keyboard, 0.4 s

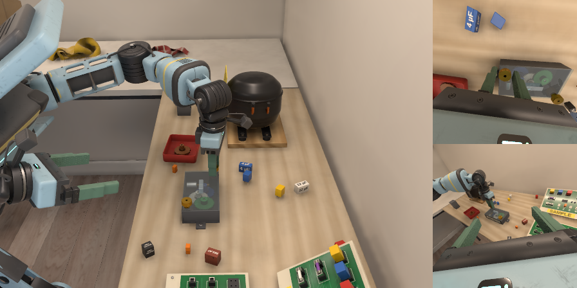R -224 463 654, 76 29 58, 62 -3 -79, 110. L -16 679 978, 0 100 -1, -15 -1 -99, 33. Base. Camera 742, -1 53 85, 100 1 0

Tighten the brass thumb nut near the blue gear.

L> r1 q47
